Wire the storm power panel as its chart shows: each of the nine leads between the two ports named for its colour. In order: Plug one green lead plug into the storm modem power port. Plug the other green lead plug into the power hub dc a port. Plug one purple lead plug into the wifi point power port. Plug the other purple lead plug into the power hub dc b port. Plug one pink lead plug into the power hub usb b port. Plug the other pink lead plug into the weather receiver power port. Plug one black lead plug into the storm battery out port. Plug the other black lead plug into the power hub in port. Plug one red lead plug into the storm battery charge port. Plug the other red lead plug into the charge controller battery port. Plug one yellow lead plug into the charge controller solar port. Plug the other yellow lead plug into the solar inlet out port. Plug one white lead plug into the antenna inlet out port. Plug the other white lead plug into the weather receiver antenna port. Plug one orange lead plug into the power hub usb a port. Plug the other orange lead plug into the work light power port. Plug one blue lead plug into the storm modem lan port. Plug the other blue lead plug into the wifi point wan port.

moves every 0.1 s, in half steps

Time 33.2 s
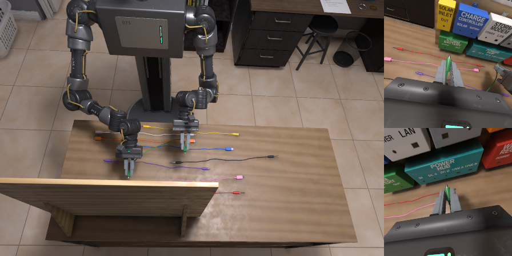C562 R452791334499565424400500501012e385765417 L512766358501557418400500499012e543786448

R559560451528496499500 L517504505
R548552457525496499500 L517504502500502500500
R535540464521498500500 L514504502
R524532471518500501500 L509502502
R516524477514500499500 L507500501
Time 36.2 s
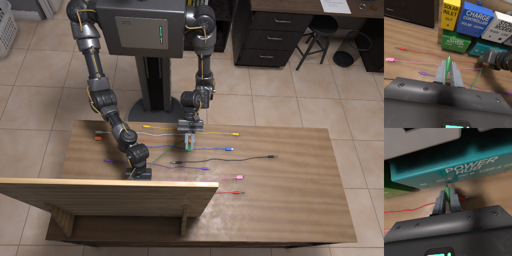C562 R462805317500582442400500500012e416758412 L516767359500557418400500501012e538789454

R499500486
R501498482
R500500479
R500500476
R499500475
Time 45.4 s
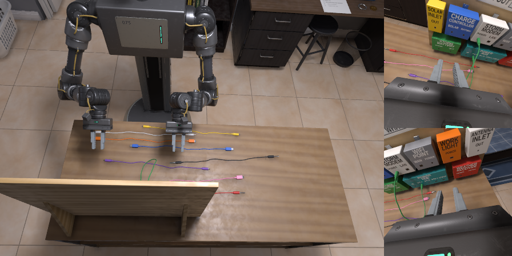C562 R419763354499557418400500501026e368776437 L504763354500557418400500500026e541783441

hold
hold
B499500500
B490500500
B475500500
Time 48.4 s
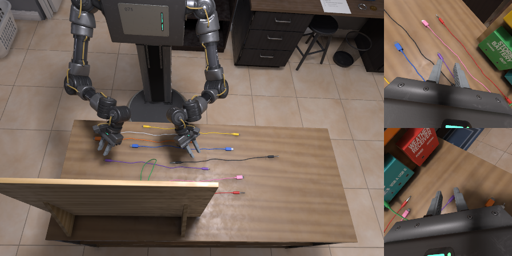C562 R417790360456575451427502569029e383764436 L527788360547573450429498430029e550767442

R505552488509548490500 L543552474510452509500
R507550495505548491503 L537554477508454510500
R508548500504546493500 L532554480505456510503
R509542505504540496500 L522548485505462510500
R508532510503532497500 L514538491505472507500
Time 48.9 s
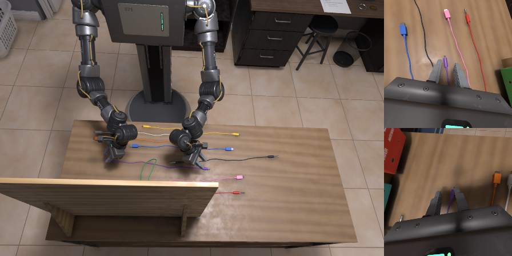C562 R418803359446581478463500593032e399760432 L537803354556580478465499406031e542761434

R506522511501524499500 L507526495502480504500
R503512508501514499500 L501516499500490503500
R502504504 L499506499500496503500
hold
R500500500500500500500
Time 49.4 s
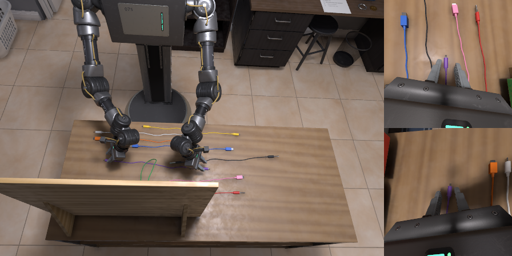C562 R419807361444582486475500597032e404759431 L538807353555582485474500403032e539759431

hold
L501500501
R500502500 L501502501
R497508500 L504508501
R493516499500502500500 L508516500
R490524499500504500500 L511524499
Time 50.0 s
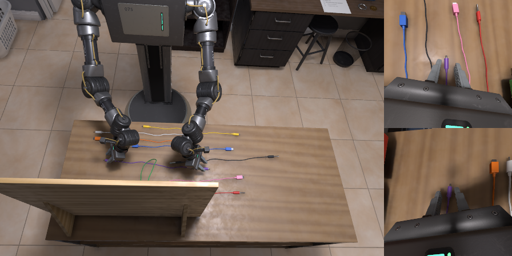C562 R418809360444582486476500597032e404759431 L539809353555582485474500403032e540759432

R493528499 L511528499
R496526499 L506526500
R499520501 L503520500
R499516501 L500516500
R500512500 L499512501
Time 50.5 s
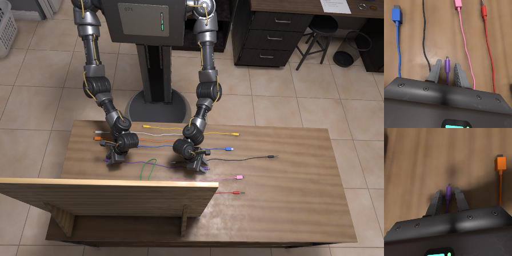C562 R417815360444582487477499597032e406760432 L541815353555582485474500403032e539759432

R501508501 L497508500
R501504501 L500504500
R500502500
hold
hold
R500500500500500500468 L500502500501500499468
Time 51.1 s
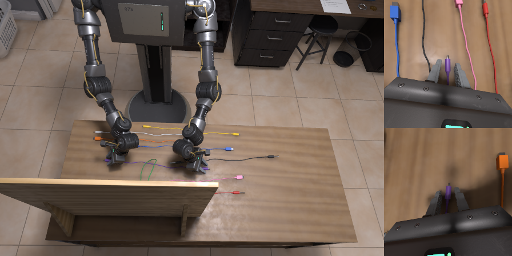C562 R417816360444582487477500597032e407760432 L540816353555582485474500403032e539759432

hold
L500500500500500500500
hold
hold
hold
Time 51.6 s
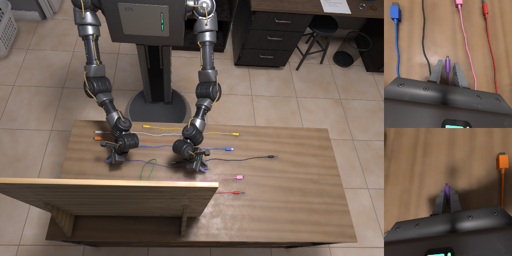C562 R417816360444582487477500597011e406760432 L540816353556582485474500403019e539759432

hold
hold
hold
hold
R500490500499500499500 L500480500499500499500
R500476500497498497500 L500456500497502497500
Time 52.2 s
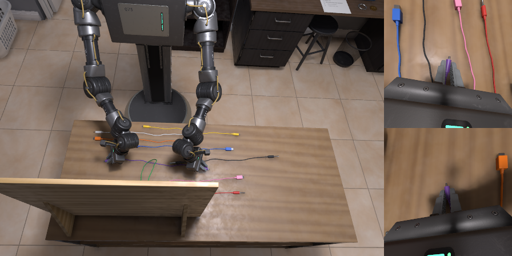C562 R417815360445582486477500597011e406760432 L540813353556581484474500403012e539759432

R499452499496490499500 L496420499494508495500
R497434497494482500500 L492396500491516492500
R498424496493470502500 L486388503491528489500
R500424497492458503500 L480400507490538488500
R499430499492452506500 L475420510488542486500e529512518
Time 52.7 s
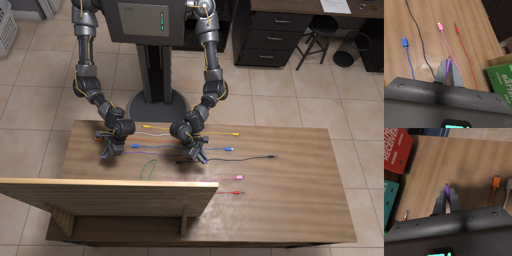C562 R418798359449581470455506589011e393762433 L537789353557575467455495411012e548761435

R499438501490450508500 L471438511490546488500
R499446504490450508500 L467452513490548491500
R500450506490452508500 L465460517490548491500
R502452510490452508500 L461468522491548492500
R503454514490450508500 L460472523493546493500
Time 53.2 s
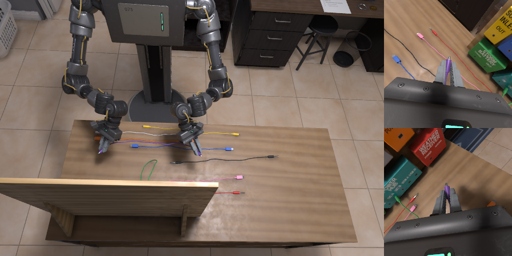C562 R418783361465574442420508559011e378765439 L528776358542566437420493440012e555766442

R502454518489450509500 L455474529493548493500
R503454524488452510500 L449474535491550492500
R503452532485454511500e471530549 L441472541493550493500
R503450538486456509500e484536556 L438468547494546495500
R503452541486462509500e488534552 L440468548494540495500e436554553
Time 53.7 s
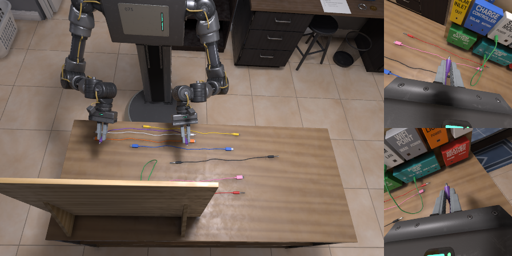C562 R419770369490564423401504516011e370773451 L513769368512559421402496482012e553775454

R505460539488472508500 L448468545495532493500
R504472528492482506500 L463478531497522494500
R504484517494490503500 L477486519498512496500
R502492507496496502500 L493492507
hold
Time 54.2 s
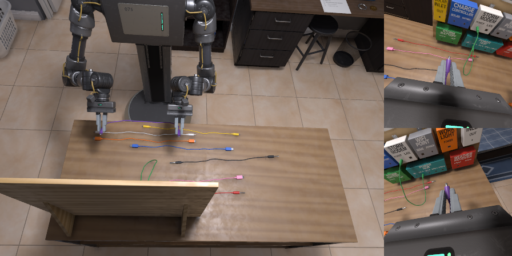C562 R419763375500557418400500500011e368777458 L505763375500557418400500500012e539783462

hold
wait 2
B501500500
B510500500
B525500500
B538500500
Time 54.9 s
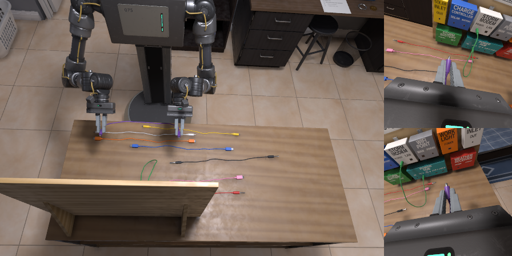C562 R419762374500556417400500500011e368777453 L505762373500557418400500500012e539783457

B543500500
L500506492 B537500500
B523500500
B508500496
B500500483
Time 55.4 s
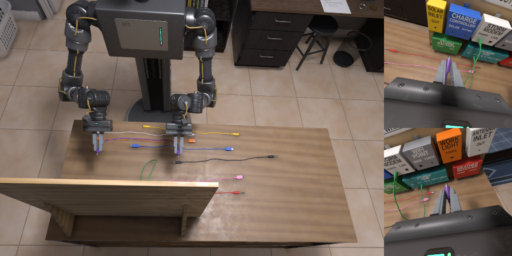C562 R419764354499558418400500501011e368777437 L504764353500558418400500500012e539783441

B499500465
R496502499 L494500497 B500500451
R494506492 B500500448
B500500454
L502498504500502500500 B500500468
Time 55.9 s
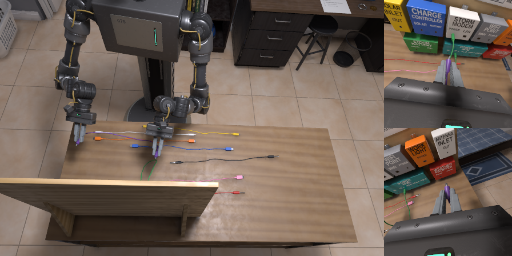C562 R395764364486557419401500517011e359777454 L479764349487557419401500516012e528783429

B500500486
R506500500 L507500501
L506502497
R500500497
hold
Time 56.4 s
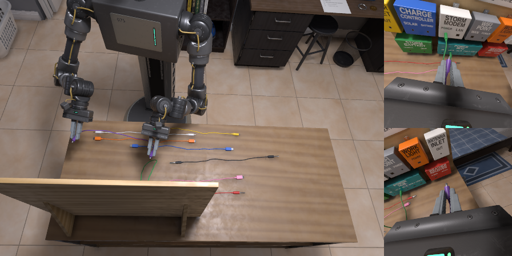C562 R392763365484557419402500519011e358777456 L476764349484557420402500520012e526783428

hold
hold
hold
L483508495503496500500
R500502500 L464518492506494500500
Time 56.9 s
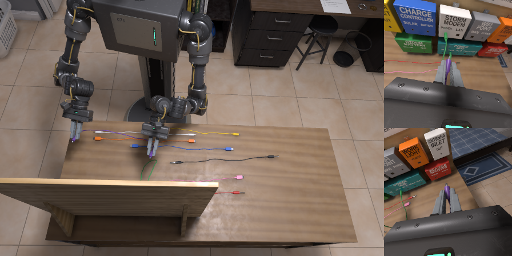C562 R392763366484557419402500519011e358777456 L475764349485558420402500518012e526782426

R500504500 L440532483510490498500
R499506499 L418550477515486498500
R497508500 L414562470520486496500
R497508500 L416570467524488497500
R499506501 L430576461523490499500
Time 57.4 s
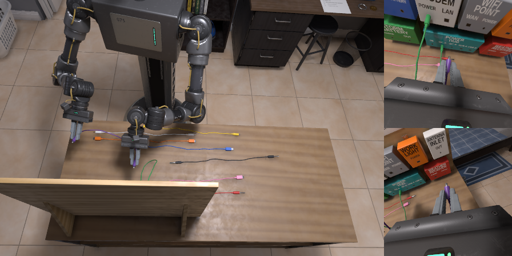C562 R392765366484557419402500519011e356776457 L457776343495568427400501507012e519771410

R501506501 L447580454523492499500
R503506500 L468578449520496502500
R501506499 L481570450516498504500
L494558454510498501500
R500502500 L502546459507498501500
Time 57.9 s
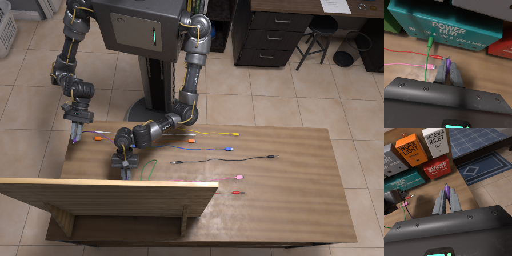C562 R392766366484557419402500519011e355775457 L447798329501580440400501501012e510762401

L504534466506498503500
R501502501 L504526474
L503520481
L504512487
R500500500 L504506493501500501500
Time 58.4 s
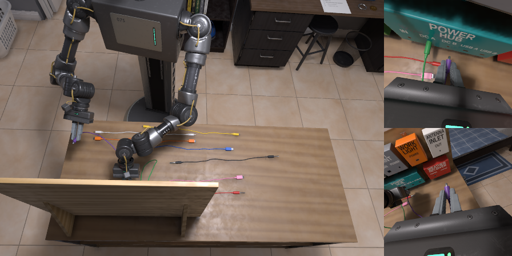C562 R392767366484557419402500519011e354775457 L449805322501581442400501500012e509758399

hold
L500502500
hold
hold
L500498500
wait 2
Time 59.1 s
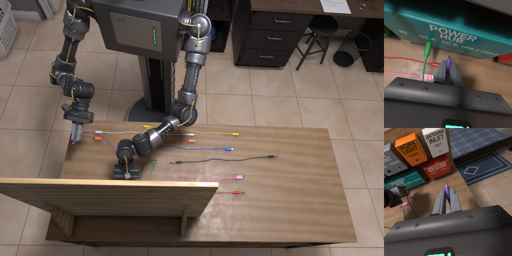C562 R392767366484557419402500519011e354775457 L449805321500582442400500500012e509758398

hold
L499500501
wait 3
L504498493
L506498487
L509498484
L506500484
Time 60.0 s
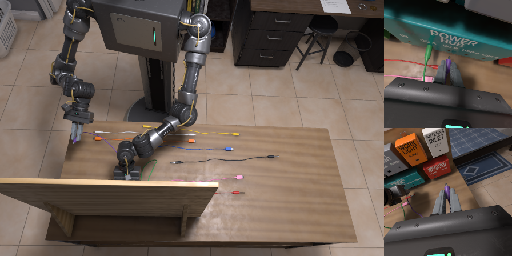C562 R392767366484557419402500519011e354775457 L450805319500582442400500500012e509757398

L504500484
L502498486
L501498484
L499500483e492482488
L499500480
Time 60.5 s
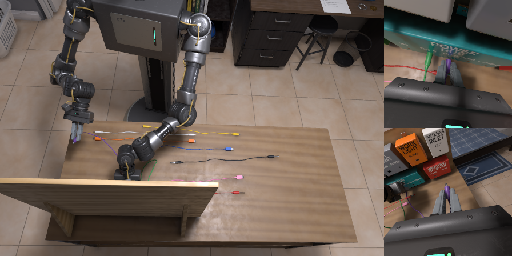C562 R392767366484557419402500519011e354775457 L450805315501582443400500499012e508754396

L500500476
L500500476
L499500480
hold
hold
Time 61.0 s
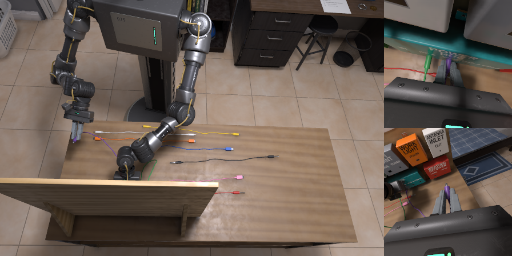C562 R392766366484557419402500519011e354775457 L450805314501583444400501500012e506752394

hold
hold
L498500490
L499500499
L499500501
L499500504
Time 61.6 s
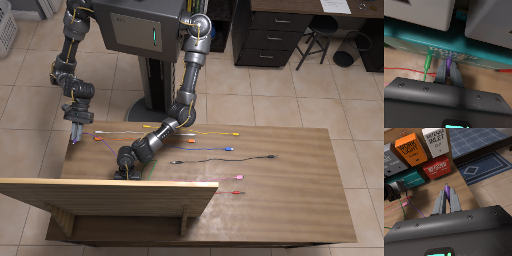C562 R392767365484557419402500519011e354775457 L450805314500582443400500499012e507753395

L499498504
hold
hold
L497498506500500500514
hold
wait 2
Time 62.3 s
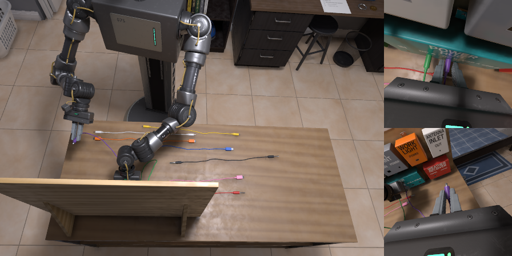C562 R392767365484557419402500519011e354775457 L450805314500582442400500499026e507753395

L501500501
hold
R504502496 L499494504497502500500
R509502490 L494478516493506499500
R520502481 L492456533486510501500
